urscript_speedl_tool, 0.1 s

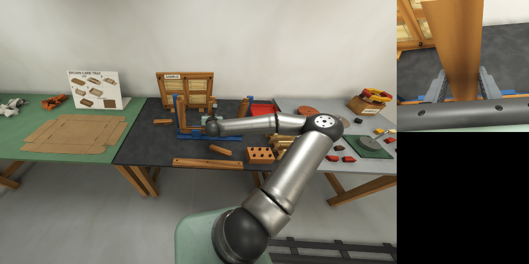R 77 518 617, 5 42 91, 100 -1 -5, 45. Base. Head -9 47. Camera 705, 0 73 68, 100 0 0

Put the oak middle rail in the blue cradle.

speedl(in_tool([-0.006, 0.001, 0.002, 0.00, 0.00, 0.00]), a=5)
rq_move(175)
set_base([0.000, 0.000, 0.00])
set_head([0.00, 0.00])
